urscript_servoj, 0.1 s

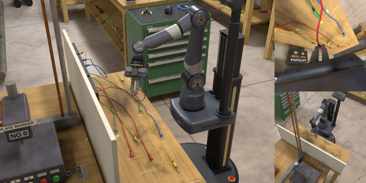R joints 3 5 102 36 60 -76, 441 91 138, 30 49 -82, -85 53 1, 11. Torso joints 426. Base. Camera 890 1478 1051, -27 -80 -53, -94 33 -3
servoj([0.0591, 0.0853, 1.7763, 0.6237, 1.0555, -1.3251])
rq_move(229)
set_torso([0.426])
set_base([0.000, 0.000, 0.0000])

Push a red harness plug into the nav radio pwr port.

servoj([0.2109, 0.0672, 1.7469, 0.6201, 1.1353, -1.3600])
rq_move(254)
set_base([0.000, 0.000, -0.0001])
